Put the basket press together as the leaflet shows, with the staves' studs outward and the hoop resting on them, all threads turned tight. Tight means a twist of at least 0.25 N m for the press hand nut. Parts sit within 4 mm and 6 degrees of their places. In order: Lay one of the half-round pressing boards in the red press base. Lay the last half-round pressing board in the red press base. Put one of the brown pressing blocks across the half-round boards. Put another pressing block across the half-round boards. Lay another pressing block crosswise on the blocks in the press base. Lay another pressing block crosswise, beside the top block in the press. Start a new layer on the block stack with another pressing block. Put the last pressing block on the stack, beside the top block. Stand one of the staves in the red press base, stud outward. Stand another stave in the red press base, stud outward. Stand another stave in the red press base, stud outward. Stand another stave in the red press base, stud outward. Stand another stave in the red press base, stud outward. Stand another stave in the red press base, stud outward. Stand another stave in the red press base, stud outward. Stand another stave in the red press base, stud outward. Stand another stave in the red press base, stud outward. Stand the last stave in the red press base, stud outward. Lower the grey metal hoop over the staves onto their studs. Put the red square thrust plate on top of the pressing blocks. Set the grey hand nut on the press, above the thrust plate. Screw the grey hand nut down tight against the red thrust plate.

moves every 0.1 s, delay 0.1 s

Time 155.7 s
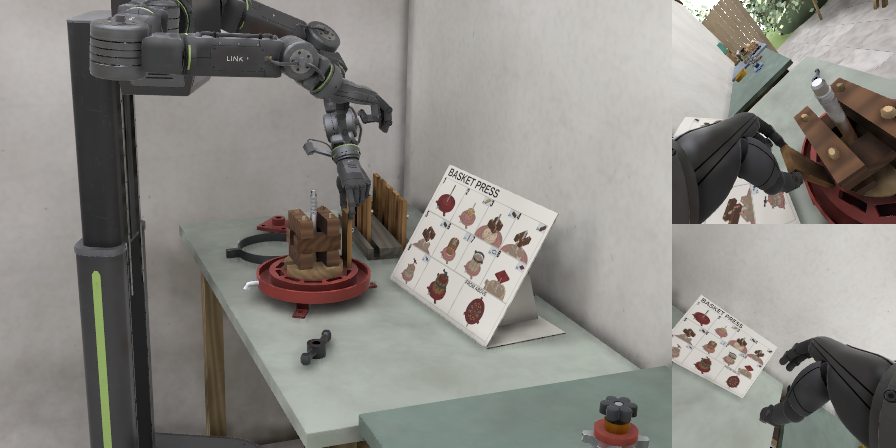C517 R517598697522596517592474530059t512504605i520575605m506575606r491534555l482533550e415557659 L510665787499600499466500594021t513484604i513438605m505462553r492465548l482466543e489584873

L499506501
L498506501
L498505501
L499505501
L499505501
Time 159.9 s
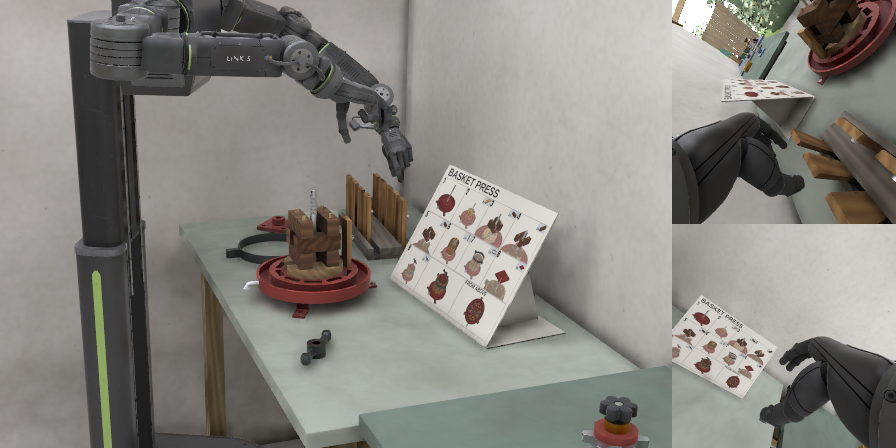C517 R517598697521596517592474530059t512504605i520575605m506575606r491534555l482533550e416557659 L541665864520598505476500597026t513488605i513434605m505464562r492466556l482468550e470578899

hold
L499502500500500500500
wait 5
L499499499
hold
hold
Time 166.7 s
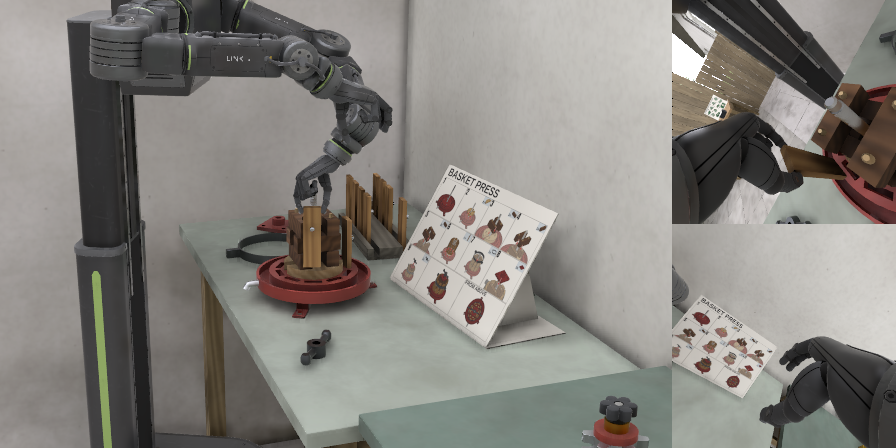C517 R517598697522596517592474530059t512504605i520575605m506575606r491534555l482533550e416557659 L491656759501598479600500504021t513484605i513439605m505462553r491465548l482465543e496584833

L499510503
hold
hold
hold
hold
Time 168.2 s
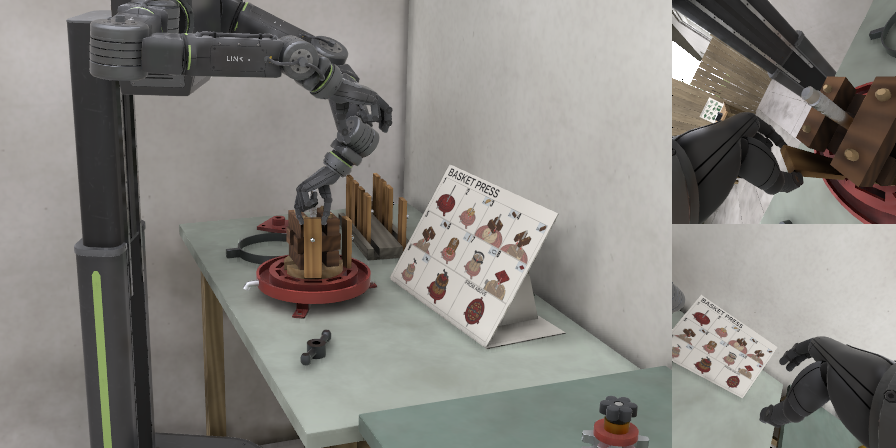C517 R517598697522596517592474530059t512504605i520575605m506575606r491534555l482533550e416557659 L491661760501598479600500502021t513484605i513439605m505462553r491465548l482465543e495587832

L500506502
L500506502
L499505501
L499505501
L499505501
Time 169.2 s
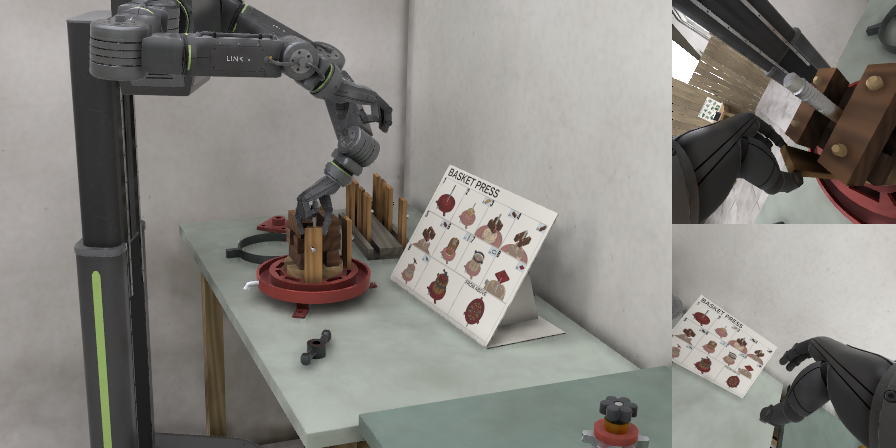C517 R517598697522596517592474530059t512504605i520575605m506575606r491534555l482533550e416557659 L491666761501598480600500502021t513484605i513439605m505462553r491465548l482465543e493590830

L499505501e499501496
L499506502e499501495
L499505502
hold
L499501501
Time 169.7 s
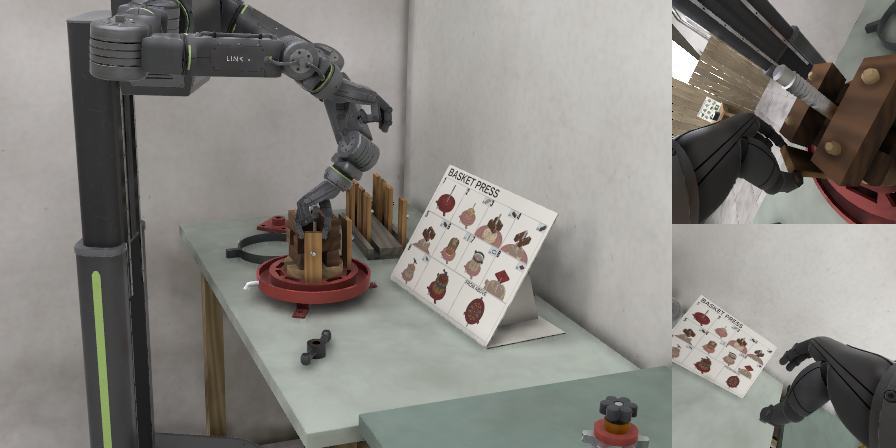C517 R517598697522596517592474530059t512504605i520575605m506575606r491534555l482533550e416557659 L491669761501598480600500502021t513484605i513439605m505462553r491465548l482465543e492591829

L499500501
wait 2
Lt500493499i500506499
Lt500499500i500500501
Lt500501500i500499500
Lt500502500i500499500
Lt500502500i500498500
Lt500503500i500498500
hold
Li500499500m500501504r500502502l500501501
Li500499500m500502506r500501505l500501505
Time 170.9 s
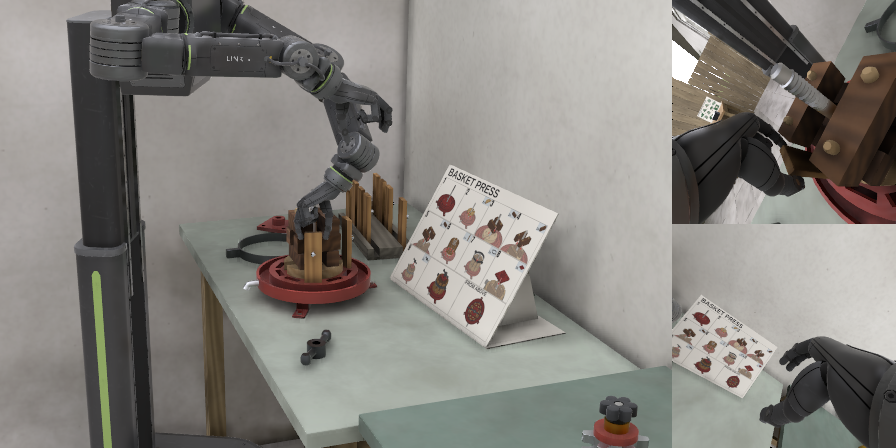C517 R517598697522596517592474530059t512504605i520575605m506575606r491534555l482533550e416557659 L491669761501598480600500502028t513488605i513435606m505462553r491465548l482465543e492591829

Lt500499500m500502506l500500504
L499496501m500500505r500500503l500500502
L499491501m500500504r500500502l500500501
L499482502500499500500l500500501
L500471503500496500500r500500502
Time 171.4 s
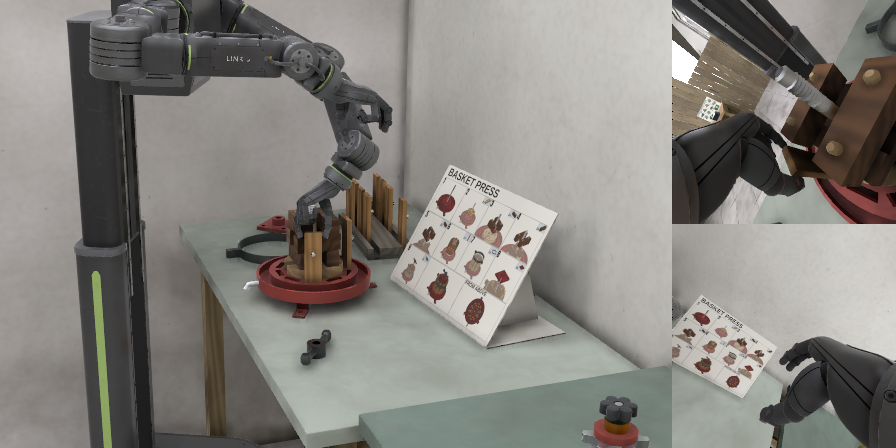C517 R517598697522596517592474530059t512504605i520575605m506575606r491534555l482533550e416557659 L491667761501598480600500502026t513488605i513434606m505464561r491466553l481466547e493591829

L502460510501492500500l500500501
L505452519501487501500r500500502e515471537
L508450531502483501500e514467548
L511453542502480501500l501500501e510467557
L514459549503478501500e503471562
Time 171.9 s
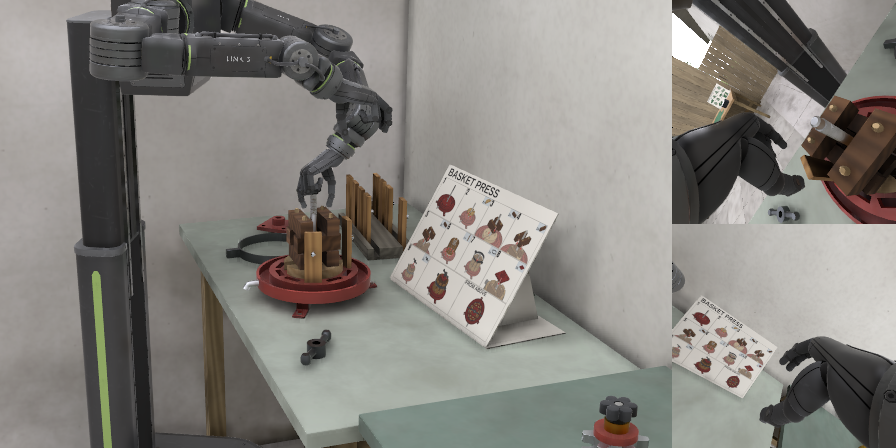C517 R517598696522596517592474530059t512504605i520575605m506575606r491534555l482533550e416557659 L494651767504598482598499518026t513488605i513434606m505464562r491466556l481466549e498582841

L515466552503477502500e497475562
L516472553502476502500l500501501e491479561
L516478553502476502500e487481557
L516482552502476502500
L515485551503476502500
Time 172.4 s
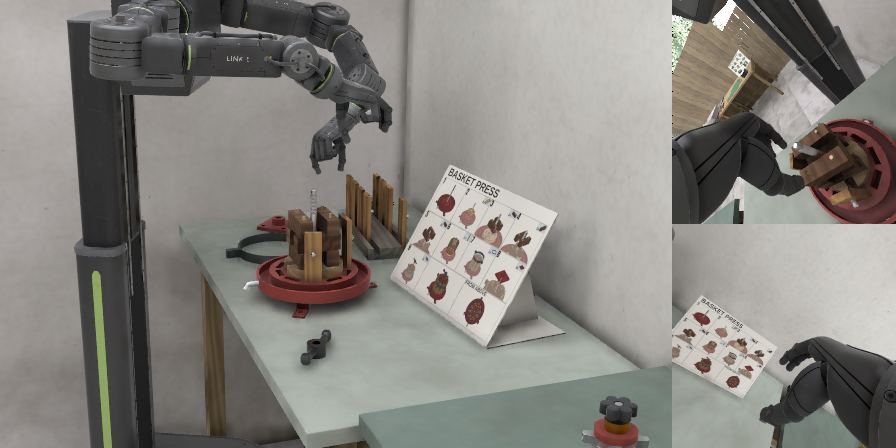C517 R517598697522596517592474530059t512504605i520575605m506575606r491534555l482533550e415557659 L500638788508599487587500549026t513488605i513434606m505464562r491466556l482467550e496571866

L515488551503477502500
L515490550502477502500
L515493550502477502500e474490541
L515495550502476503500e473490538
L515497550502476503500e473491534
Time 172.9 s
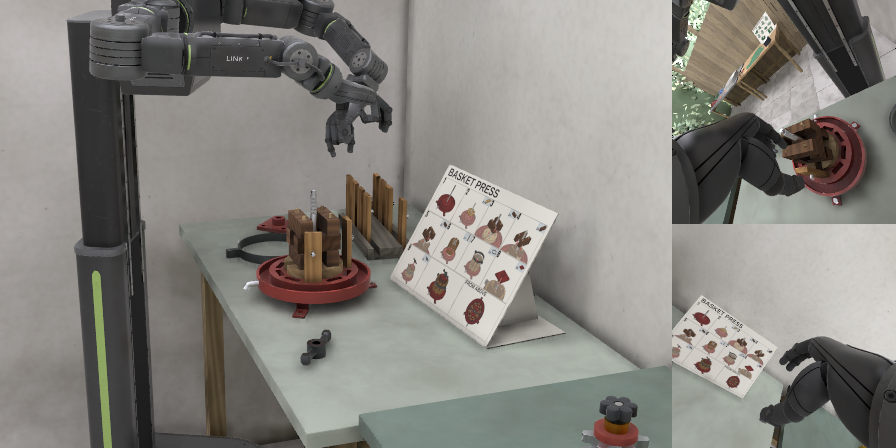C517 R517598697522596517592474530059t512504605i520575605m506575606r491534555l482533550e415557659 L507634809508599492566500575026t513488605i513434606m505464562r491466556l482467550e486566886

L516499550502476503500
L516501551502477502500
L516504551502477502500
L516507551501476502500
L516512551501476503500
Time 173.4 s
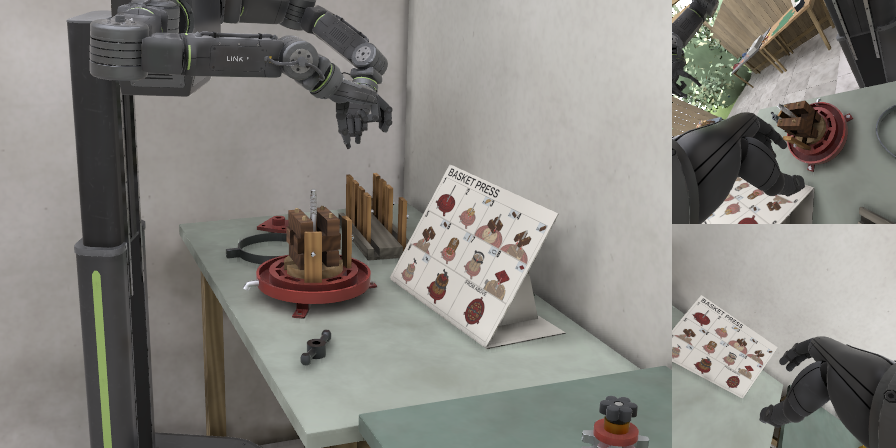C517 R517598697522596517592474530059t512504605i520575605m506575606r491534555l482533550e415557659 L514634830506600497537500593026t513488605i513434606m505464562r491466556l482467550e474564900

L516518551501476503500e479501515
L516525551501477503500e483503511
L515533547501477502500e489508506
L514542543501477502500e494513502
L511549535501478502500e498517498
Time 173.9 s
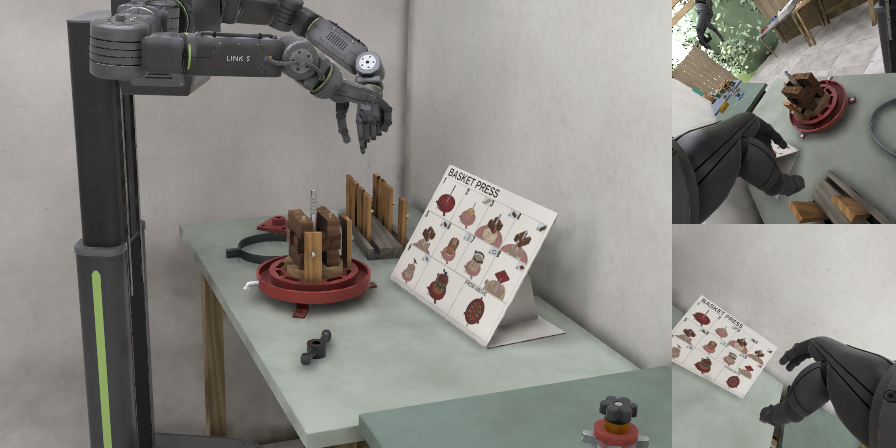C517 R517598697522596517592474530059t512504605i520575605m506575606r491534555l482533550e416557659 L520642848503600499507501600026t513488605i513434606m505464562r491466556l482467550e466565906

L507552526500480502500e503520494
L504549516500484501500
L501543509500488500500
L500533504501492500500
L499523501
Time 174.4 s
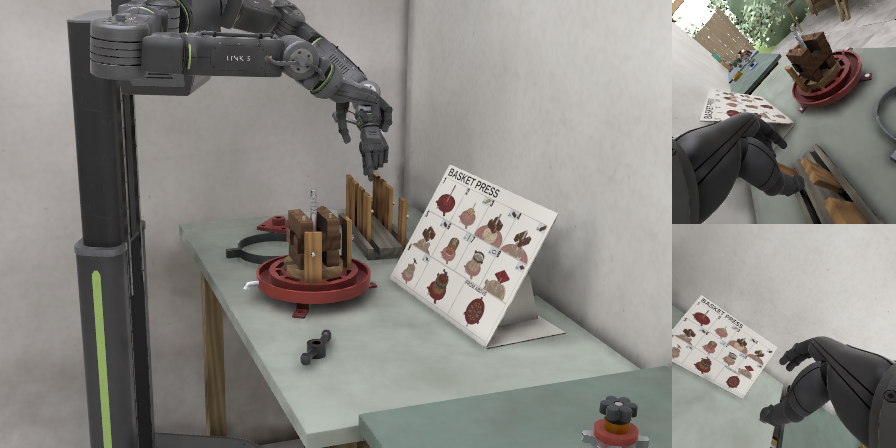C517 R517598697522596517592474530059t512504605i520575605m506575606r491534555l482533550e416557659 L523663859500600499479501598026t513488605i513434606m505464562r491466556l482467550e466573904

L499514500
hold
hold
L499500500
hold
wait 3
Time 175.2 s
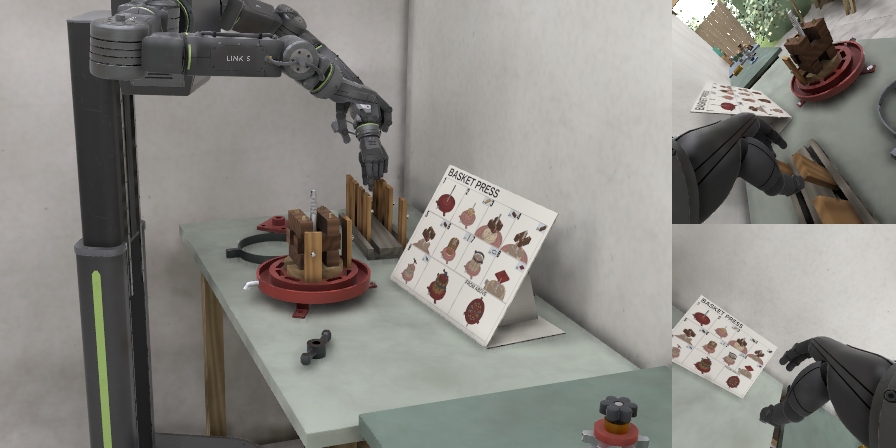C517 R517598697522596517592474530059t512504605i520575605m506575606r491534555l482533550e416557659 L523668859500600500477500597026t513488605i513434606m505464562r491466556l482467550e467577902

L499500499
hold
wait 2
L499503500t500502500i500497500
L499508501
L499514501
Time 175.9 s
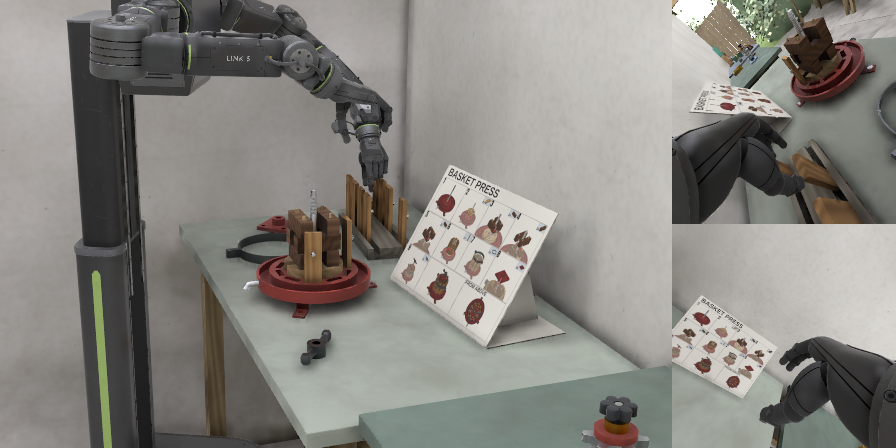C517 R517598697522596517592474530059t512504605i520575605m506575606r491534555l482533550e416557659 L523669859500600500477500597028t513489605i513432606m505464562r491466556l482467550e467577902

L499517501500499500500
L499516500
L499513500
hold
hold
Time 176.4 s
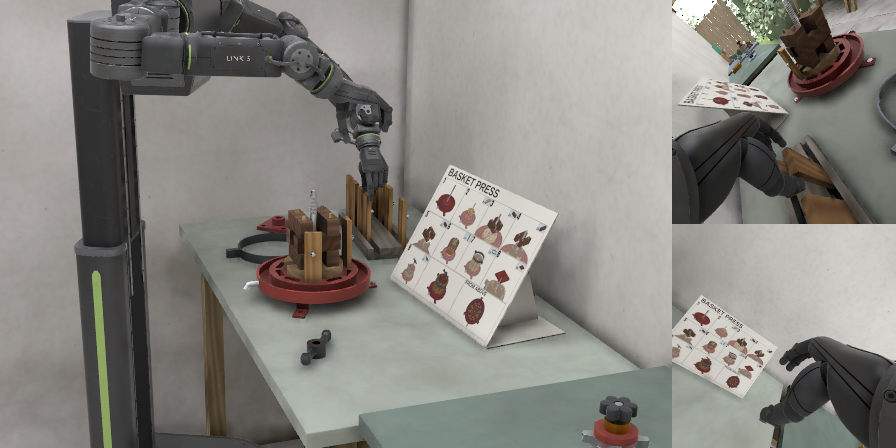C517 R517598697521596517592474530059t512504605i520575605m506575606r491534555l482533550e416557659 L523675859499600500476500597029t513490605i513431606m505464562r491466556l482467550e468581900

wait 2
Lt500495500i500505500
hold
Lt500495500i500505500
Lt500495500i500506500
Lt500495500i500506500
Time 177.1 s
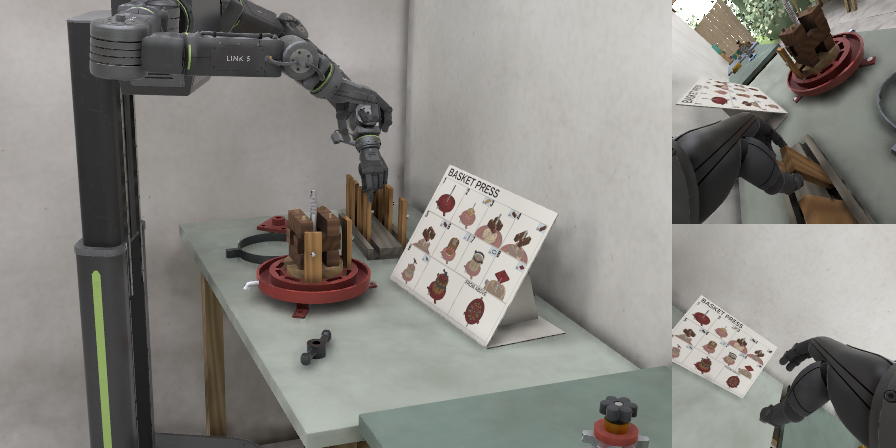C517 R517598697522596517592474530059t512504605i520575605m506575606r491534555l482533550e416557659 L523676859500600500476500597023t513485605i513436606m505464562r491466556l482467550e468582899

Lt500497499i500504499r500500499
Lt501492498i501508498m500500498r500500498l501500498
Lt501487497i501512497m500500497r500500497
L499497500l501500498
L499492500t500487498i501512498m500500497r500500498l501500498
L499484501r500500498
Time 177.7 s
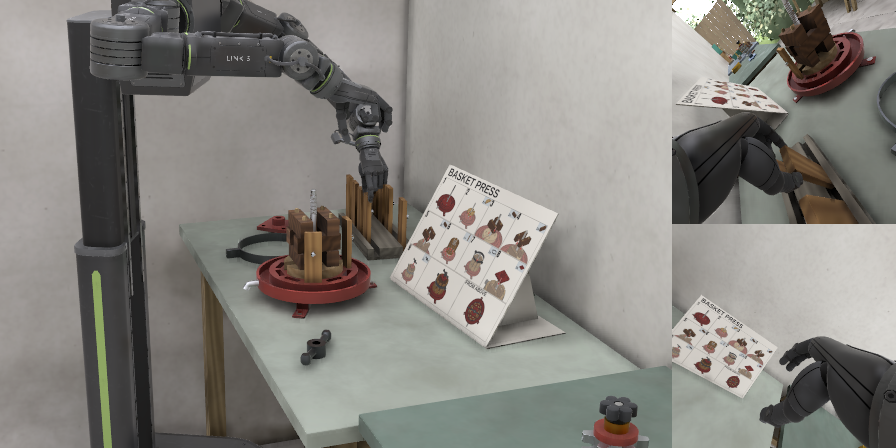C517 R517598697521596517592474530059t512504605i520575605m506575606r491534555l482533550e416557659 L523675859500600500476500597020t513484604i512438605m505464559r491466553l482467548e468582899

L498474500m500500497r500500498l500500498
L498464498499499500500e495476512
L496458494499497500500i502513497m500500497r500500498l500500498
L493455484500493500500
L489455471500490500500r500499498l500499498
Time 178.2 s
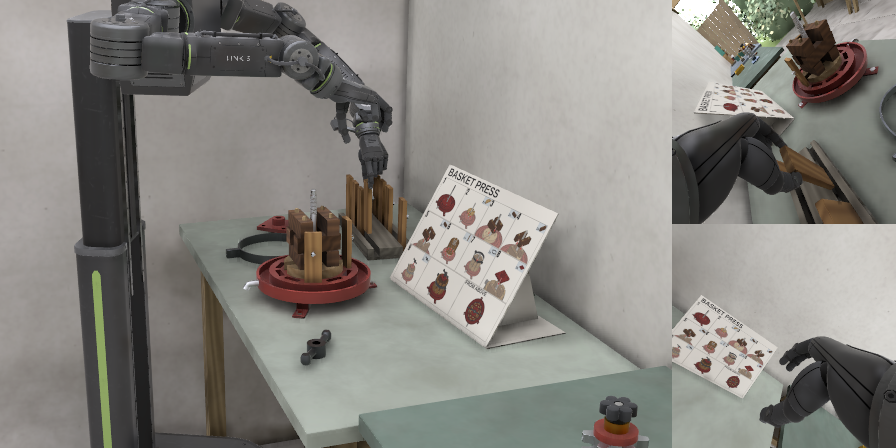C517 R517598697521596517592474530059t512504605i520575605m506575606r491534555l482533550e416557659 L523665859500600500475500597020t512484605i512438605m505464555r492467551l482467546e466574903

L485458458500487500500m500499499r500499498
L482463449500485500500
L480469444499483501500
L478474441499482501500
L478478439499481501500i501512498m500499499r500499499l500499499
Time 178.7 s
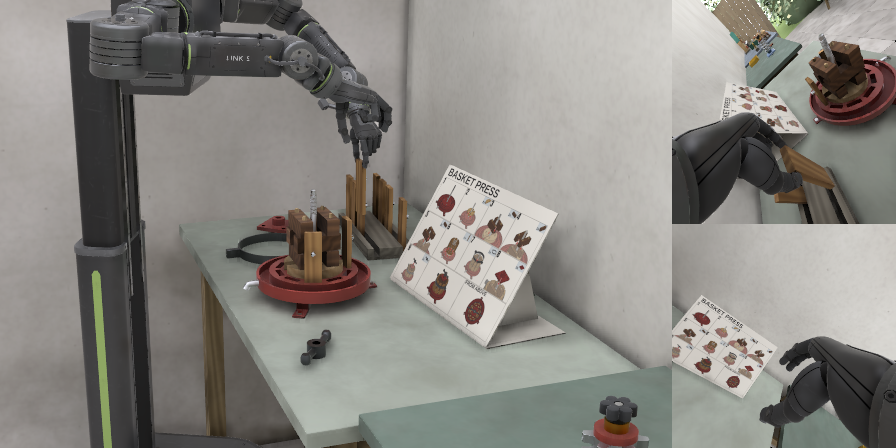C517 R517598697522596517592474530059t512504605i520575605m506575606r491534555l482533550e416557659 L517649843500600501458499591021t512484605i513438605m505463553r492466548l482466544e465563906

L478482438499480500500
L479488437499480499500
L480494437498480498500
L481503439498481498500
L482513444498482499500
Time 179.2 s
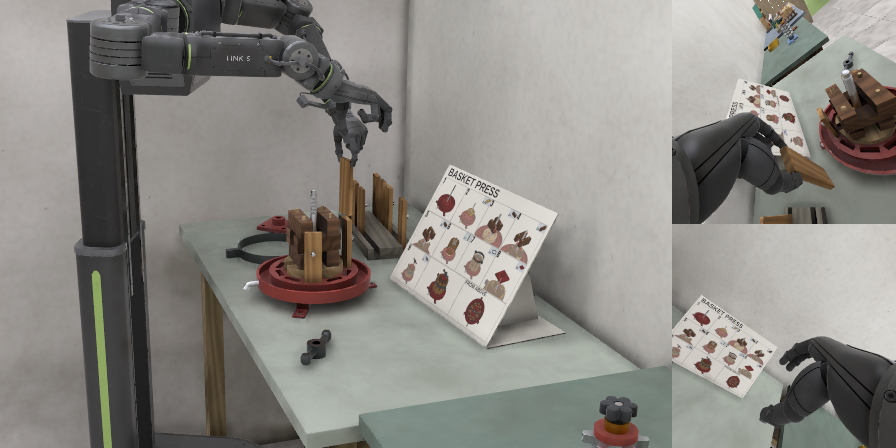C517 R517598697522596517592474530059t512504605i520575605m506575606r491534555l482533550e416557659 L509643817499600501436498576021t512484605i512438605m505462553r492465547l482465543e473569900

L484524453499484500500
L488532465499487500500
L491535478499490499500e507533472
L494533489500493499500
L496528496500495499500
